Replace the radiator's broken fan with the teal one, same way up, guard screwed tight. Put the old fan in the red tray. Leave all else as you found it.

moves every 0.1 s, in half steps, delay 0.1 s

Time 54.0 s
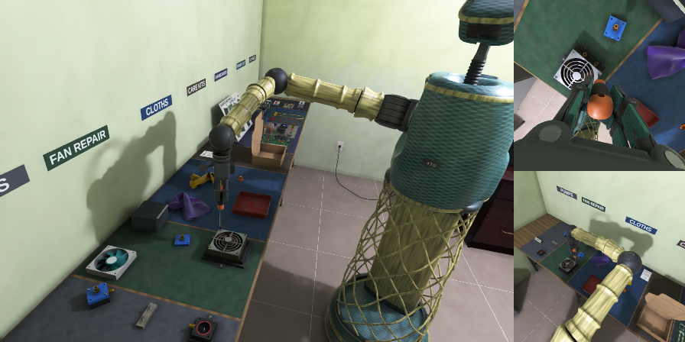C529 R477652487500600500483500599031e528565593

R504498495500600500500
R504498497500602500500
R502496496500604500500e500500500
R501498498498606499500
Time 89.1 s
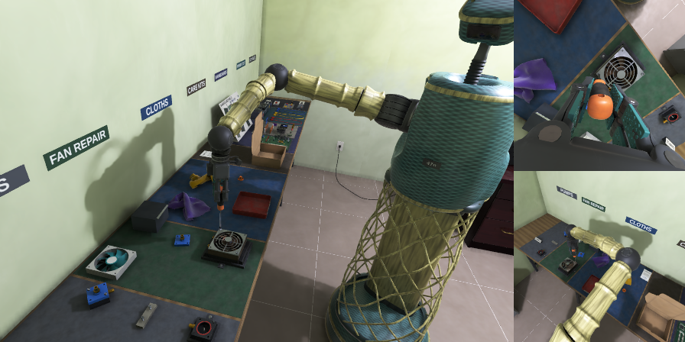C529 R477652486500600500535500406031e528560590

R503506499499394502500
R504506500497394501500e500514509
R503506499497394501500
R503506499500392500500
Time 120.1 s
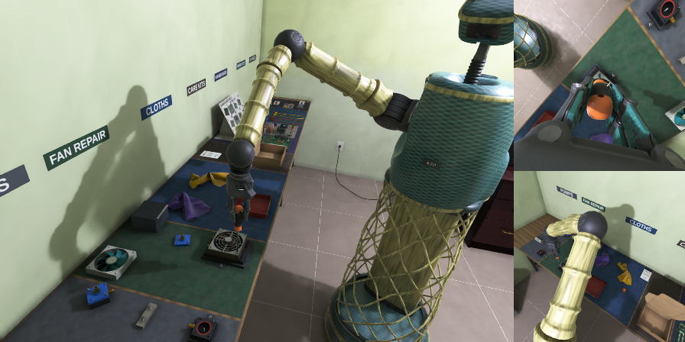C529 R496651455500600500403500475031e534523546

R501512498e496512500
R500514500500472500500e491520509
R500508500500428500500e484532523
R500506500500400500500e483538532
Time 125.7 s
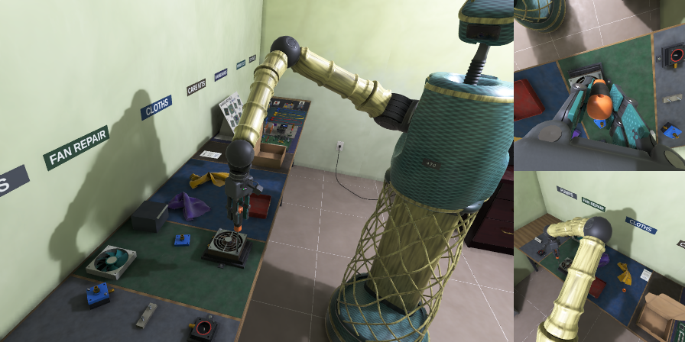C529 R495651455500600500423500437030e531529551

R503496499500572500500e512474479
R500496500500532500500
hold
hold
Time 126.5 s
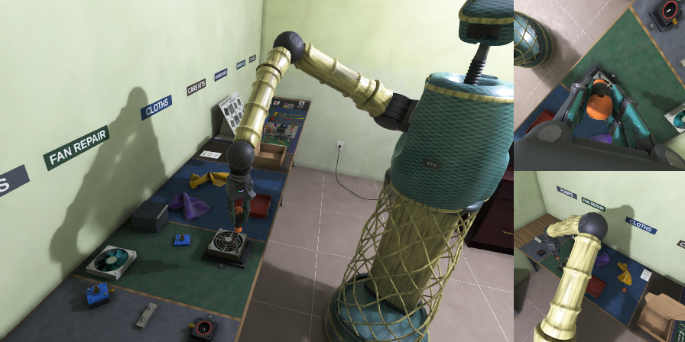C529 R496652455500600500405500469031e533525547

R498506499500394500500e483540532
R497506501498390499500
R498506499497390501500e485538531
R501506498499390502500
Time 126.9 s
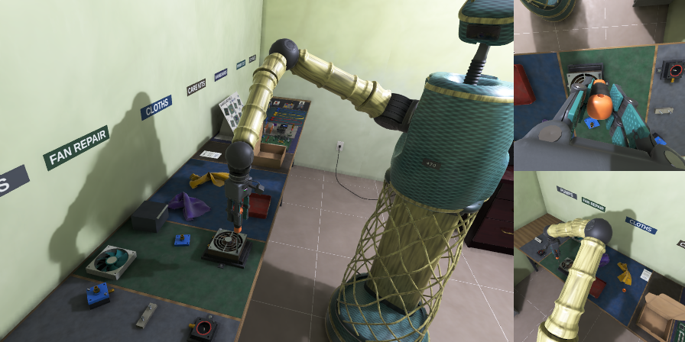C529 R495652455501600500453501412031e530532552

R502506496499388502500e488534521
R499506497499390502500
R501504498497394501500e490532522
R501504498497394501500
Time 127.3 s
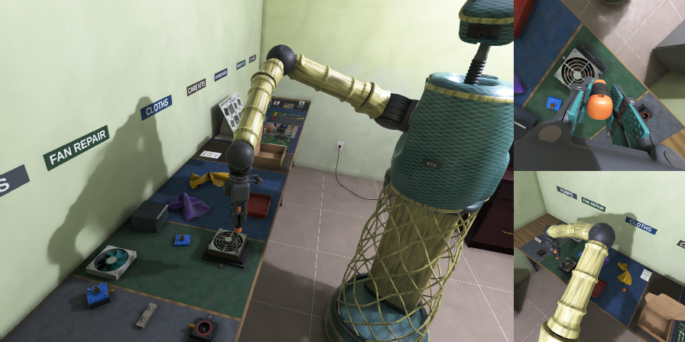C529 R495652454500600501531501405031e528538555

R501504498497394501500e491528518
R502504496497394501500
R503504499497394501500e492528516
R503504499497394501500
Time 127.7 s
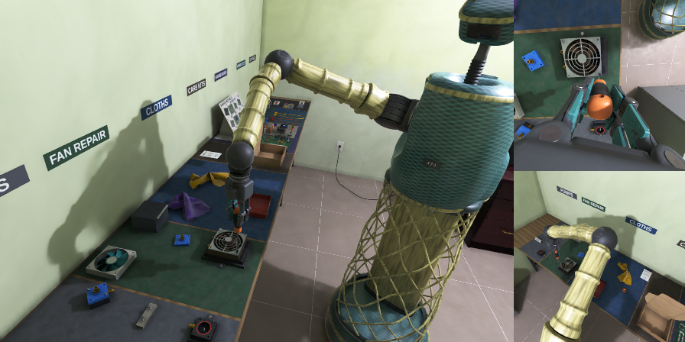C529 R496652454500600501589500454031e526542558

R503504499498394499500e495524515
R504504500500394500500
R504504500499394502500e495522515
R504504502500394500500
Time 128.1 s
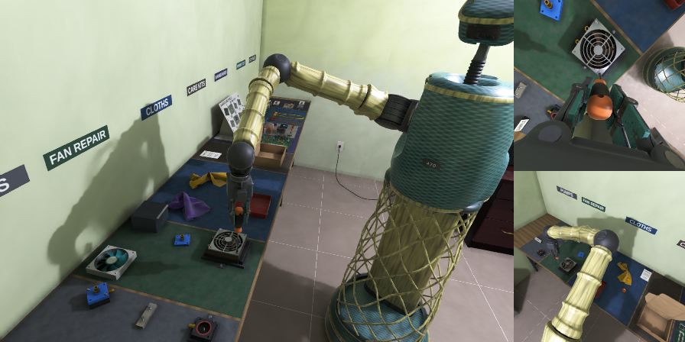C529 R496652454500600501596500529030e525546561

R501504503498392499500e496520513
R501504503500392500500
R504504502500394500500e497520512
R502504501500394500500
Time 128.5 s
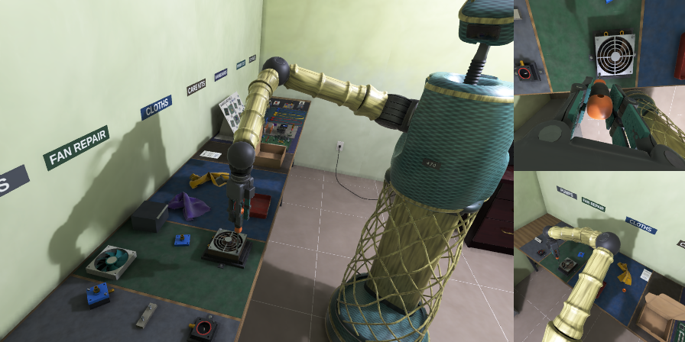C529 R497652454500600500547500588030e525550563

R501504503500394500500e497518512
R501504503500404500500
R501504503500442500500
R500504500500478500500
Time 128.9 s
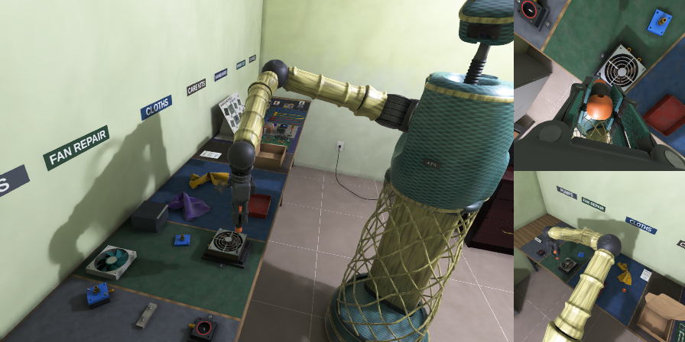C529 R497652455500600500479500598030e524553565

R500504500
hold
R502502501
R502496501
R500490500500510500500
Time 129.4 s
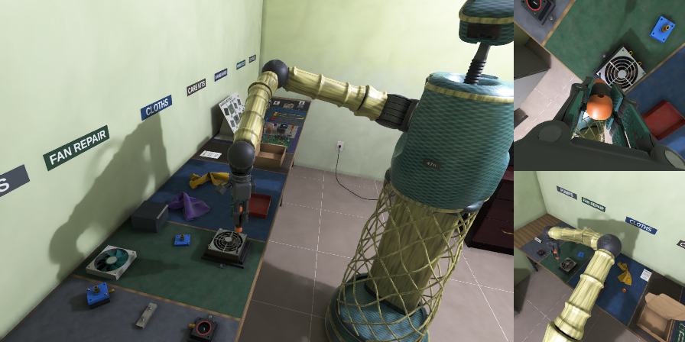C529 R497652455500600500475500597030e524553565

R501488498500548500500e502494501
R502492496500584500500e502492496
R502498496500600500500e502490492
R502498496500604500500
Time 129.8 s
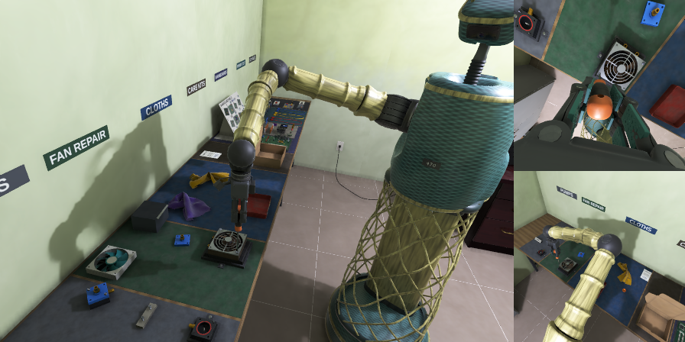C529 R497651455500600500507500600030e524552565

R501500498500606500500e503486490
R499498497500606500500
R499498497500604500500e503486490
R499496497500604500500
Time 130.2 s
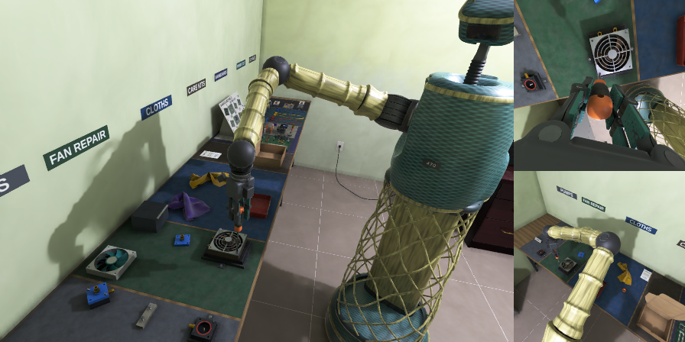C529 R496651454500600500575500566030e525548563

R501498498500604500500e503486493
R499498497498604499500
R499500502498606499500
R499498502500606500500e504482491
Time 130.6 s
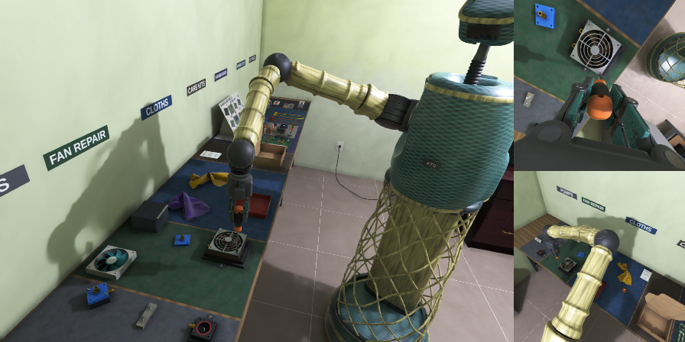C529 R496651454500600500600500495030e526545561

R500498500501604498500
R500498500500606500500e506480487
R500498500500606500500
R501498503500604500500e507478490
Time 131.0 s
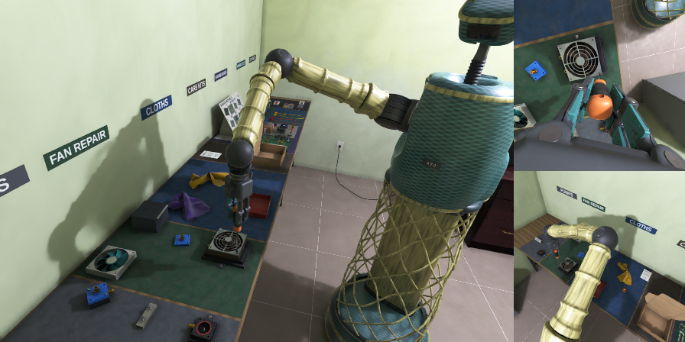C529 R495651454500600500567500426030e527541559

R501496503500604500500
R501500503500604500500e507476486
R502498501500606500500
R504498502498606499500e511472483
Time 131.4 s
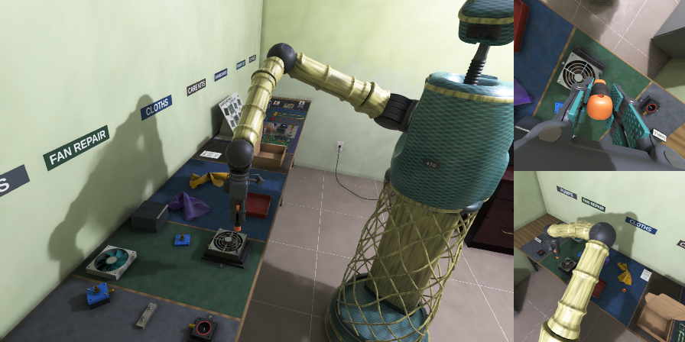C529 R495651455499600500496500400030e529536556

R504498502498606499500e511472481
R504498502500610500500e512470479
R504498500501610498500
R503498499500598500500e516468472
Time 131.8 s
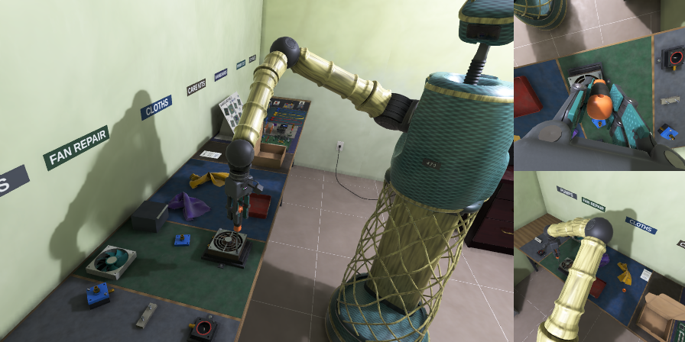C529 R495651455500600500425500434030e531529551

R503498499500560500500
hold
hold
hold
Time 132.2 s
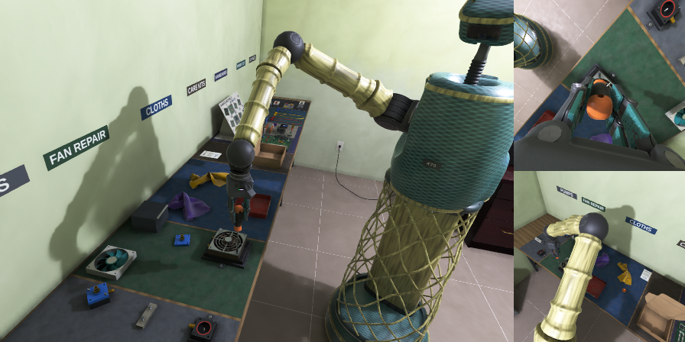C529 R496651456500600500403500475030e533525548

R501506498500500500500
R503510499500494500500
R501508498500456500500e490520511
R499504497499414502500e485532526
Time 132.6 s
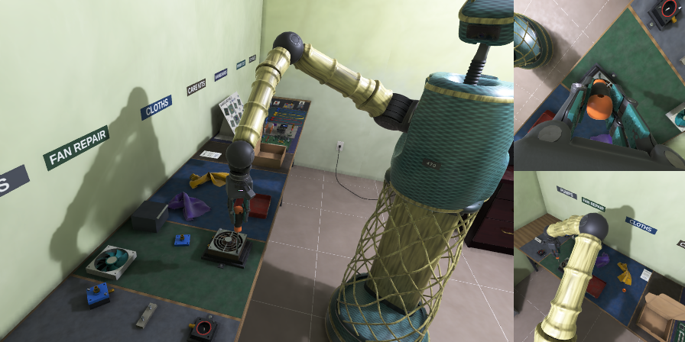C529 R496652456500600500404500473031e533525547

R498504499499394502500
R498504499497390501500e484538532
R498504499499390502500e480550537
R499504497499392502500
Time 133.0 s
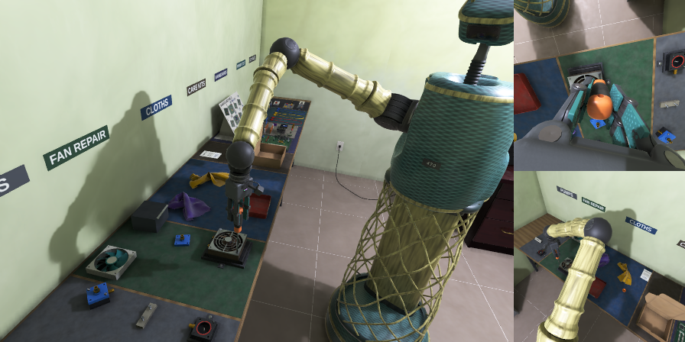C529 R495652455500600501444500417031e530532552

R499504497497394501500e487538527
R499504497497394501500
R499504497497392501500e490530520
R502504496499394502500
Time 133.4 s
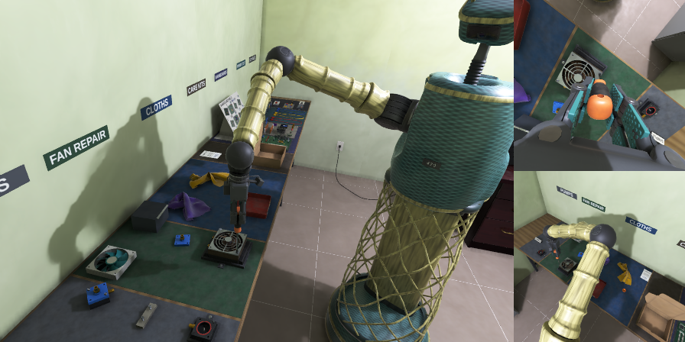C529 R495652455500600501519501402031e527539557

R502504496499394502500e493526514
R503504499497394501500
R503504499497394501500e494524517
R503504499497394501500
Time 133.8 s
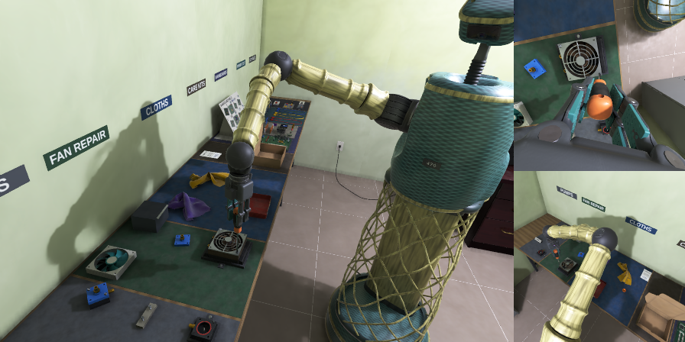C529 R495652454500600501582500443030e526544559

R503504499500394500500e495522511
R504504500500394500500
R504504500499394502500e496520513
R504504502499394502500
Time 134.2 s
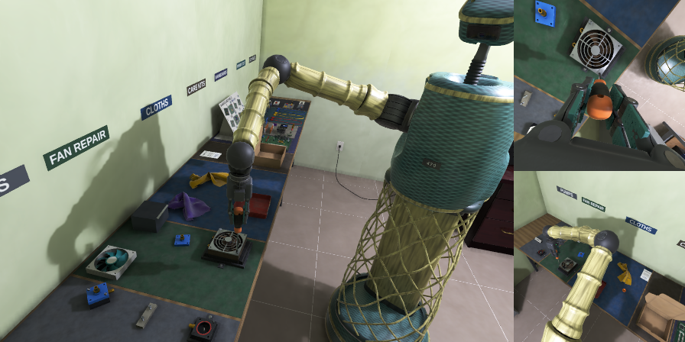C529 R496652454500600500599500517030e525548561

R504504502500392500500e497520512
R502504501500394500500
R501504503500394500500e497518512
R501504503500394500500
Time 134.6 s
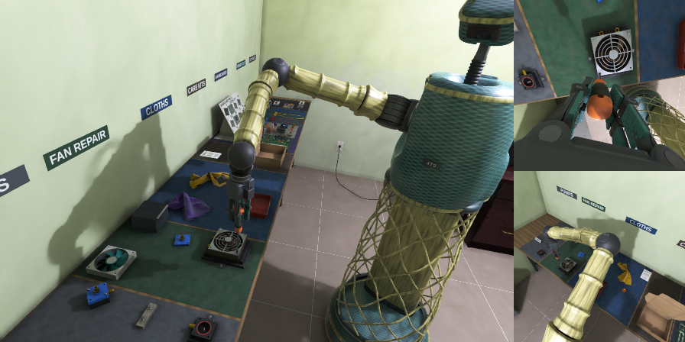C529 R497652454500600500558500582030e524551563

R502504505499394502500e497516510
R501504503499394502500
R499504502500394500500e497518510
R499504502500394500500
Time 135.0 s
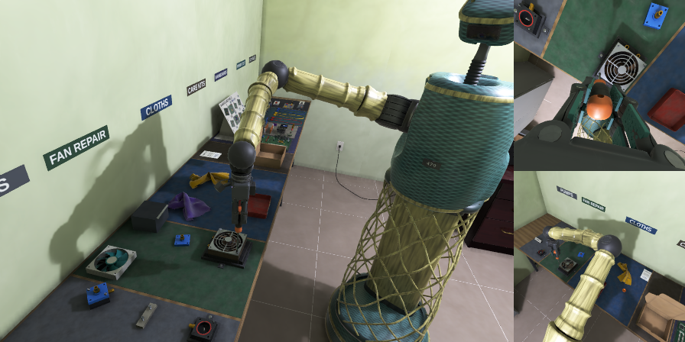C529 R497652455500600500484500599030e524554565

R498504504499394502500
R498504504499420502500e498512508
R499504502500462500500
hold
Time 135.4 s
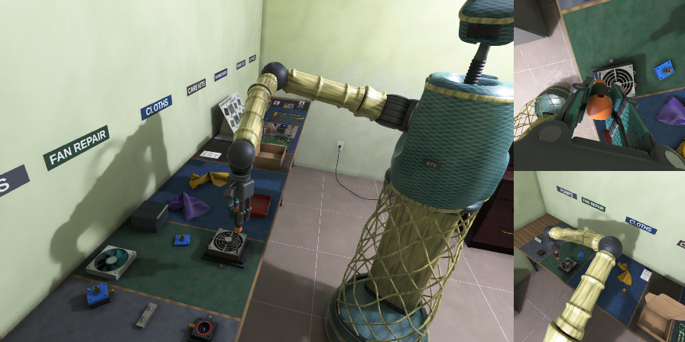C529 R496652455500600500423500564030e524556567

hold
R503502499
R503492499
R501478498
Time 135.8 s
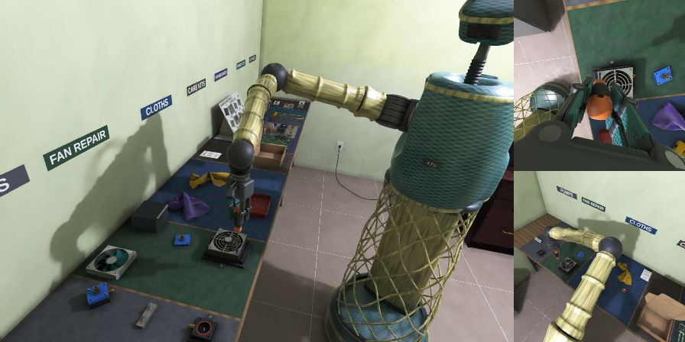C529 R496652455500600500421500561030e524556567

R502456496501502503500
R508444488502506510500
R520460463504518524500e505464467
R530488437506532538500e503464426
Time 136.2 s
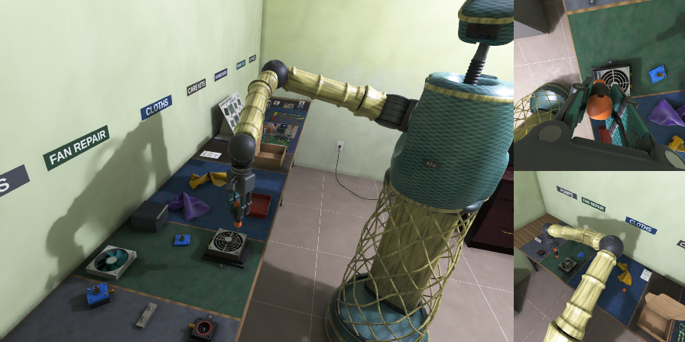C529 R497645454497600500422498563030e524552567

R533510423505538545500
R530518419502538547500
R529524421497538552500e514472369
R528530424494536553500e518488362
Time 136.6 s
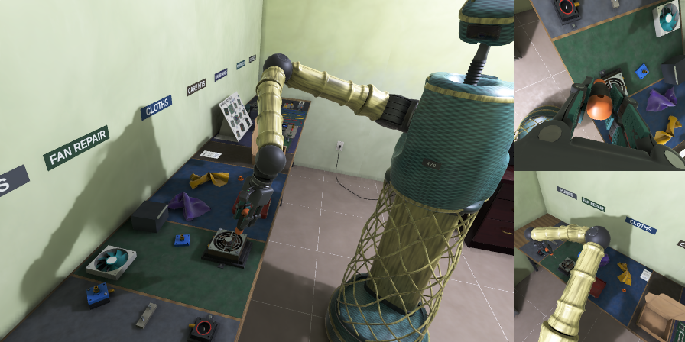C529 R503645440468594508445475580030e526544547

R523538425492536554500e523504356
R520544423488534552500e529516352
R514550425485530553500e533536354
R512554430485526555500e538552356
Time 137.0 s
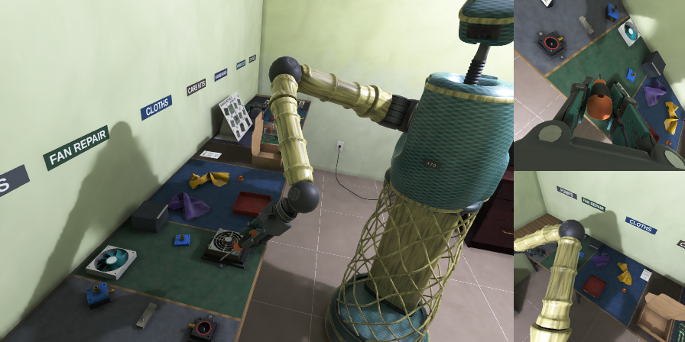C529 R507653424438577515480466592030e531544517

R511566441482524556500e542570363
R509580449482520556500e546590369
R510596461484516552500e549606381
R513610473486512551500e551626394
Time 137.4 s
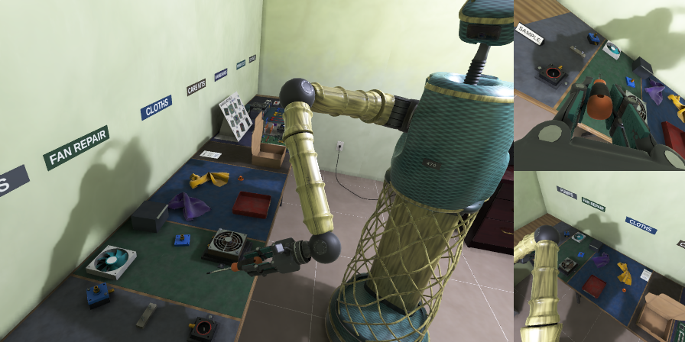C529 R509666411415549520509476597030e540558488

R511618481485508553500e558640404
R507620486486506551500e565650416
R503610490489502541500e572626424
R498588495492500530500e572592435
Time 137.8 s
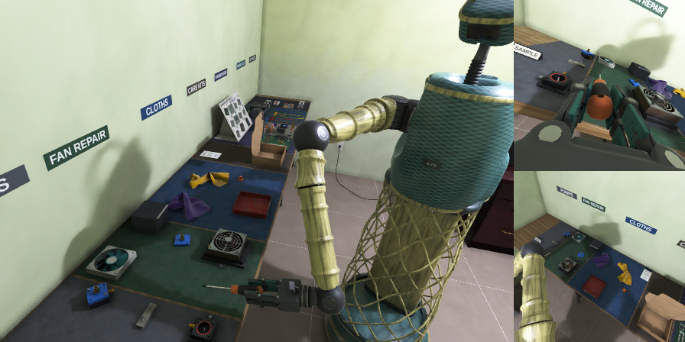C529 R511690405404517523522493597030e552587467

R496560498495500515500e552558456
R496534503e529528476
R496514505e509512491
R499506502
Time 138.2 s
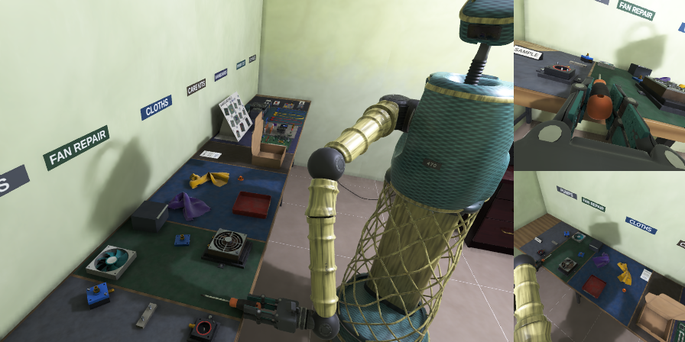C529 R511704404403505523523501597030e563600457

hold
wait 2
R501508503
R500510504
R500500500500500500500
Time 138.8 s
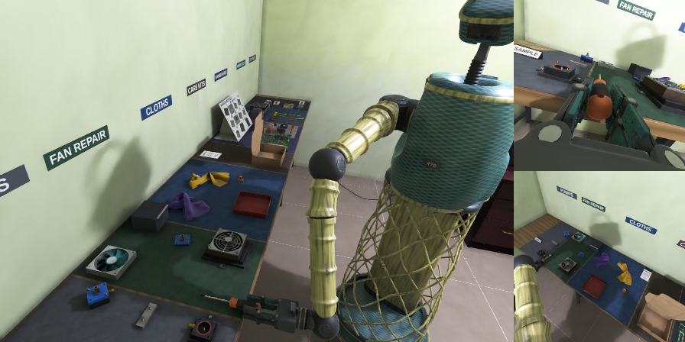C529 R511704404403505523523500597030e564600457

hold
hold
hold
hold
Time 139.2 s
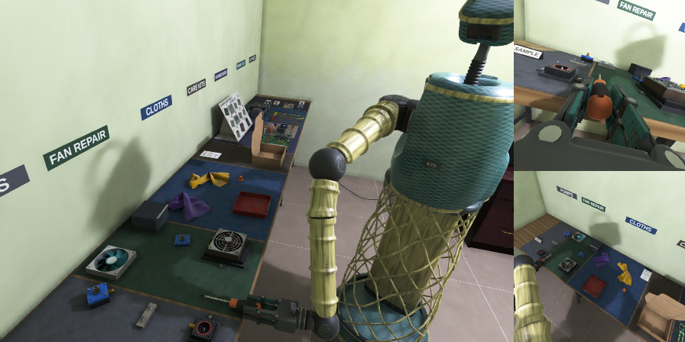C529 R511704404403505523523500597030e564600457

hold
R499500502501500498523
hold
hold
R499500502
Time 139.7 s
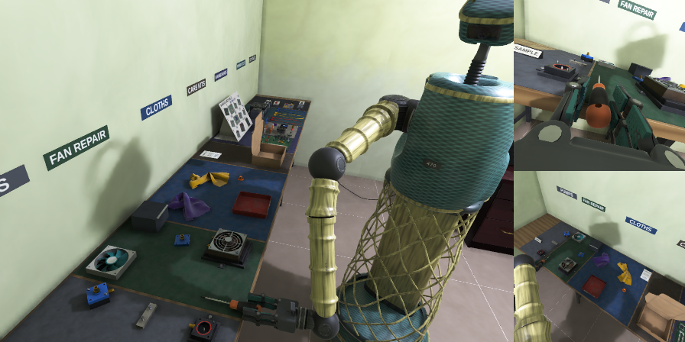C529 R510704404403505523523500597052e563600457

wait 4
R497500501
hold
hold
R503484504500500500504
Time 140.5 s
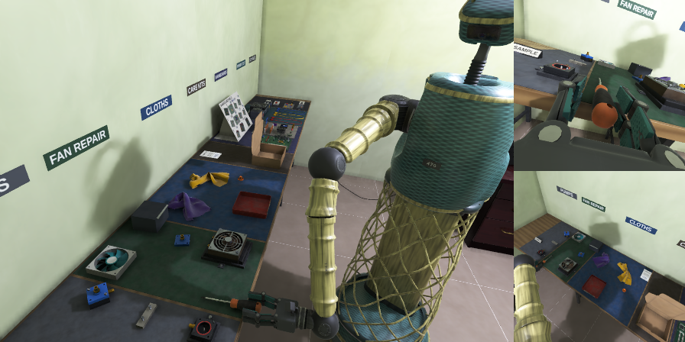C529 R510704404403506523523500597054e563600457

R508466506
R512446503497500492500e480436510
R514436502495500482500e465418526
R509436500491500464500
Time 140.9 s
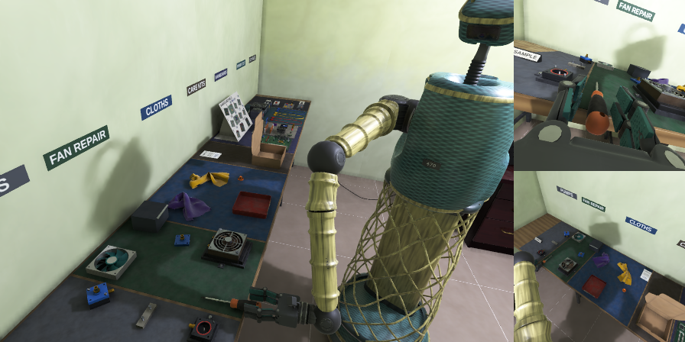C529 R512698405403508523523500597054e561592458

R504448500487500449500
R504452500486500442500e436402582
R505454498485500439500e433418597
R505458498487500445500e440438596
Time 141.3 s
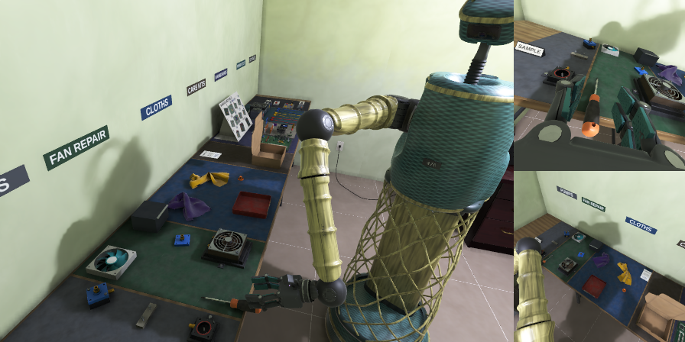C529 R513686405411540521523500597058e550571470

R504464497488500452500e454454582
R504476497492500465500e469472560
R502482496495500478500e479488539
R503494499e489498517
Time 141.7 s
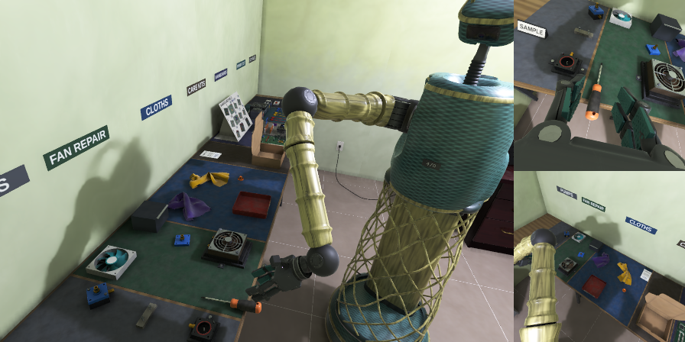C529 R514679405429569516522500597058e540561486

hold
R500500500498500499500
hold
hold
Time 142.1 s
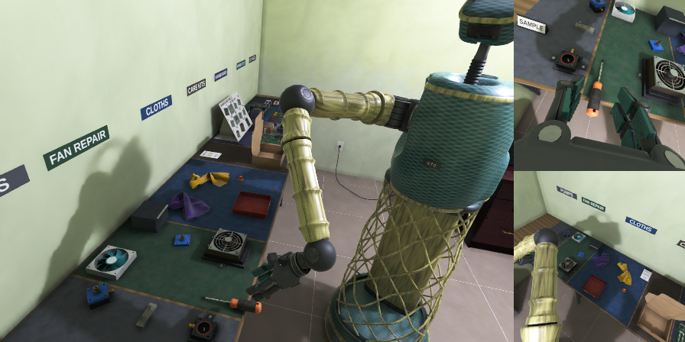C529 R514678405433573515522500597058e538560489

R502500501
B506500494
B515500484
B526499472
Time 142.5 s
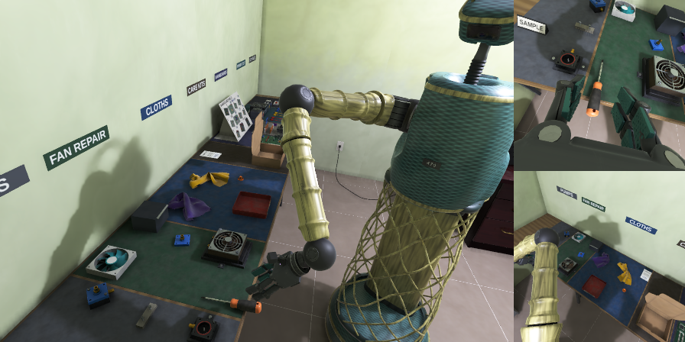C529 R514677406433573516523500597058e538560489

R493506501 B536499461
B544498453
B550498447
R499500502 B554497443
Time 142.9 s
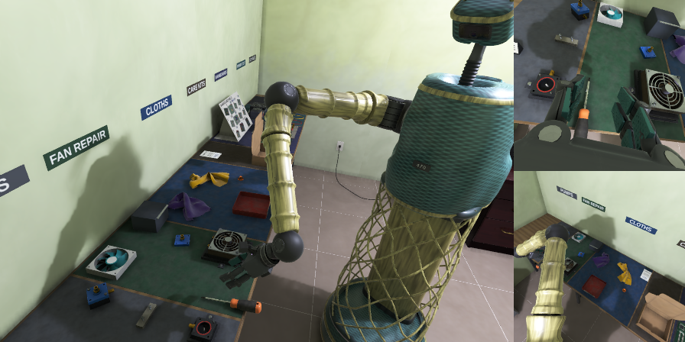C529 R491678417435573523533500594058e524560498

B556497441
B555497442
B552497446
B546498451
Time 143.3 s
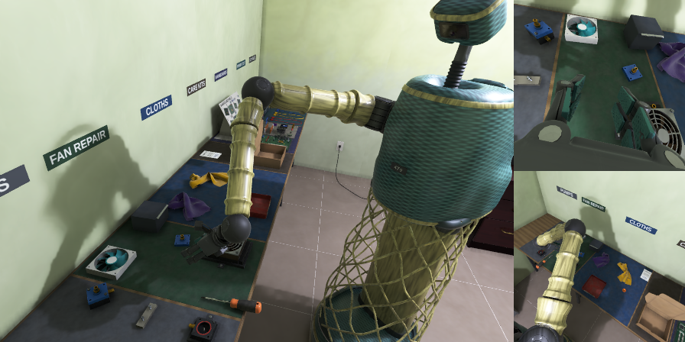C529 R457678440440573534549500587058e504560514

B539498460
R505496498 B530499469
B519499480
R504496495
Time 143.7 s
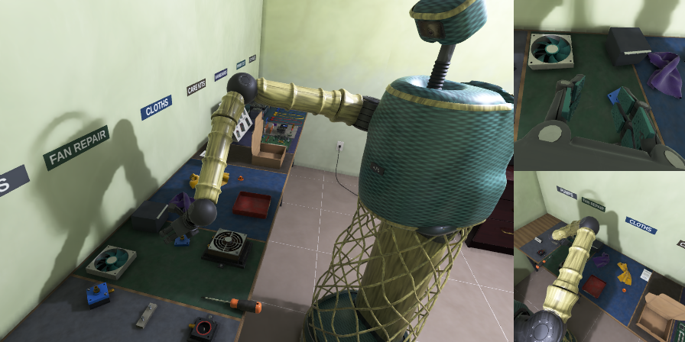C529 R435678460445573541560500580058e492560527

R506494496
R506494496
hold
hold
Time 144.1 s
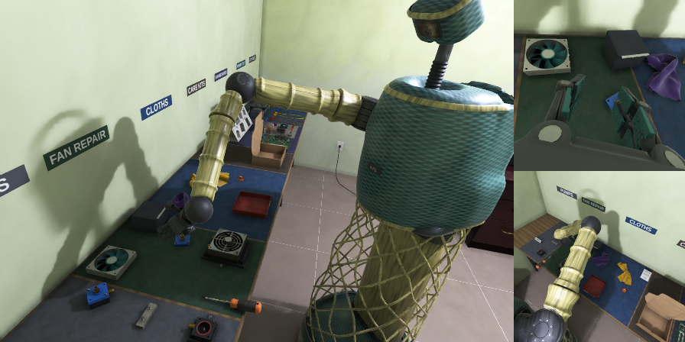C529 R434677461445573542561500579058e491560528

hold
R503498499
hold
hold
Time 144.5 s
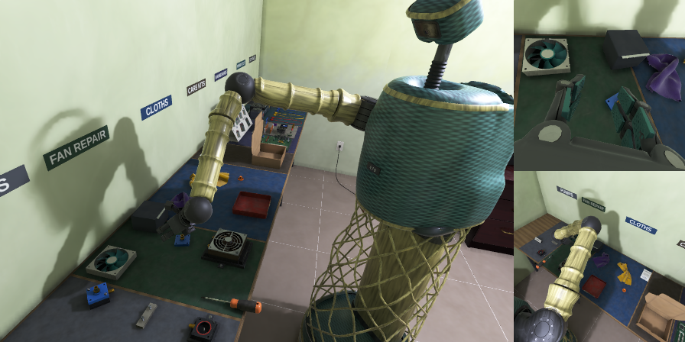C529 R434678462445573542561500579058e491560528

hold
R514500502498498495486
R537496507495494487500
R568494511491488473500e501482563
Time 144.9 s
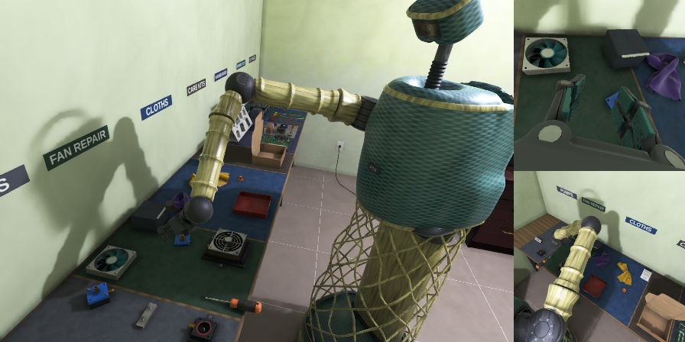C529 R435678462446574541561500580053e491560529

R593494514485482462500e502482588
R608494521483478456500e506484603
R617494521480476455500e510490609
R619494520478476454500e512502613
